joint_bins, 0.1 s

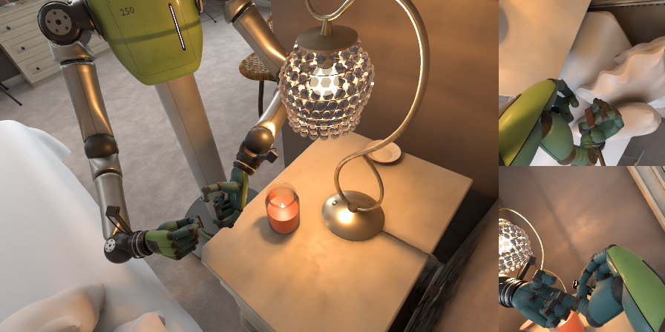R joints 28 9 -11 53 120 -70 -42, 590 -45 910, -22 97 -9, 85 24 47, 0, tips 18 40 106, 20 53 107, 6 43 71, -10 40 63, -21 39 57. L joints 29 26 -46 92 65 -36 118, 580 -25 914, 22 -97 9, -48 -2 88, 29, tips 16 -16 107, 16 -77 108, 6 -44 74, -10 -40 66, -21 -39 60. Camera 1012 19 1465, -69 13 -71, 33 93 -15

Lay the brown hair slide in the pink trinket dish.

128 128 128 128 128 128 128 1 128 128 128 128 128 128 128 128 128 128 128 128 128 128 128 125 124 129 127 116 135 133 77 128 128 128 128 128 128 128 128 128 128 128 128 128 128 128
